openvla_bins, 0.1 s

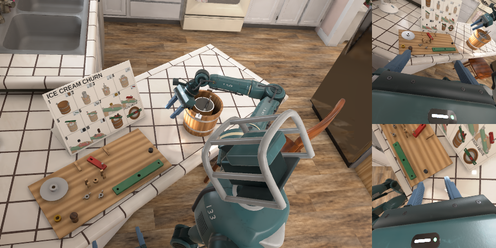R -68 -57 1302, -65 65 39, -39 -73 56, 51. L -194 323 822, -33 -37 87, 94 -23 26, 110. Base. Camera 1150, 15 -65 -75

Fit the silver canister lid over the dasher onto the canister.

112 137 121 129 129 129 117 128 128 128 128 128 128 255 128 128 128
